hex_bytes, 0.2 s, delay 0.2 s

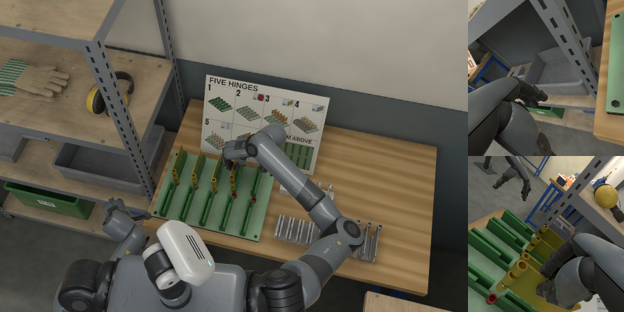R -43 1387 769, -6 100 0, -97 -6 22, 0, tips 17 40 123, 24 54 125, 6 53 124, -14 42 56. L -409 1481 626, 0 100 0, 48 0 -88, 96, tips 17 13 122, 29 -106 123, 6 -107 125, -18 -107 121. Base. Camera 1537, -3 86 50, 100 3 0

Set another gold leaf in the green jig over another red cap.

7F57F1888800800800FFF800800800800800800800800800800800800800800800800800800000800800800800800800800800800800800800800800800
